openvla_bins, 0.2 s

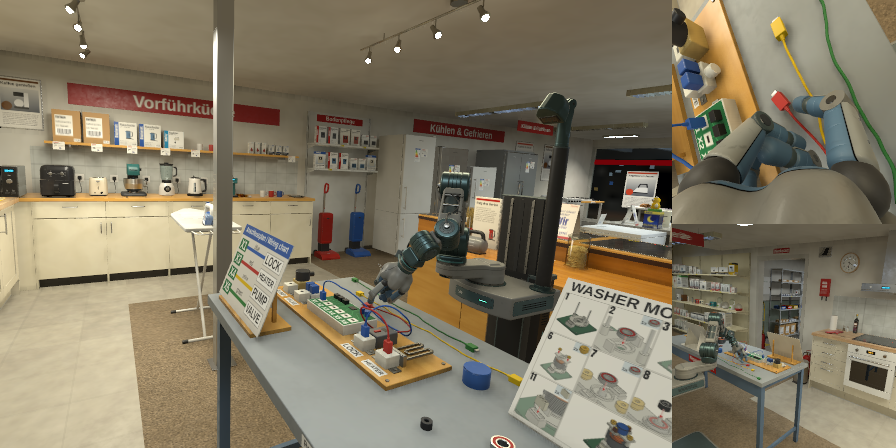R 138 246 1267, -48 70 53, 54 71 -45, 0, tips 0 24 126, 29 0 158, 0 -18 91, -29 0 158. Base. Camera 467, 5 -99 -15

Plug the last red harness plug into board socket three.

128 128 128 128 128 128 0 128 128 128 128 128 128 128 128 128 128 128 128 128 128 128
